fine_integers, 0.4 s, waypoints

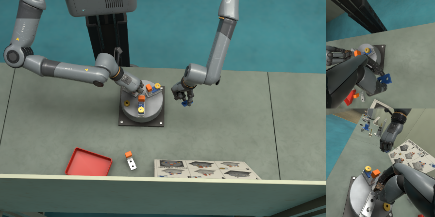R 373 98 182, -16 13 -98, 64 77 0, 15, tips 17 29 123, 25 61 124, 6 60 124, -13 40 59. L 484 307 202, 49 15 -86, 68 56 48, 10, tips 16 -27 124, 25 -63 125, 6 -45 63, -14 -43 56. Camera 1108 42 1641, -38 10 -92, 15 99 5
37281,9773,18236,-9927,-27669,-1007,1487,1662,2912,12345,2475,6065,12412,560,6034,12445,-1327,4032,5923,48402,30720,20219,12185,24163,5170,1008,1622,-2735,12366,2495,-6310,12506,560,-4474,6332,-1353,-4250,5621

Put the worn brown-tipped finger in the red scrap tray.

37300,9794,21033,-9918,-27665,-998,58,1866,4540,11856,2380,5332,12162,560,5179,12073,-1324,4126,5722,48377,30718,20245,12183,24162,5173,0,1950,-4237,11970,2396,-4865,12007,560,-4476,6323,-1352,-4253,5613
